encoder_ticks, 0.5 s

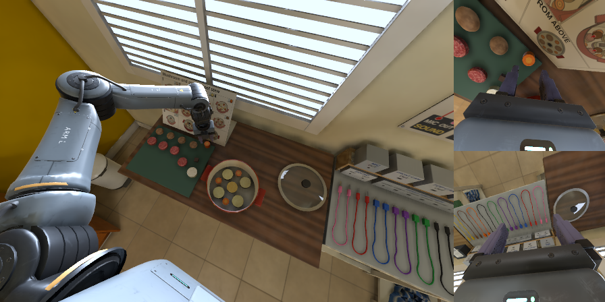R joints -10 135 5 103 -70 41 117, 413 -490 1196, 0 0 -100, 0 100 0, 94. L joints 91 44 -115 88 -66 2 -8, 514 314 877, 0 0 -100, 62 -78 0, 44. Torso joints 765. Base. Head 29 64. Camera 214 30 1557, 39 21 -90, 48 -88 0
1932,3581,2105,3217,1257,2509,3375,94,3086,2554,735,3044,1302,2073,1954,44,765,0,0,2048,2373,2776

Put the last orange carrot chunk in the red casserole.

1932,3580,2105,3217,1257,2509,3374,94,3041,2541,743,2997,1326,2059,2021,44,765,0,0,2048,2373,2776
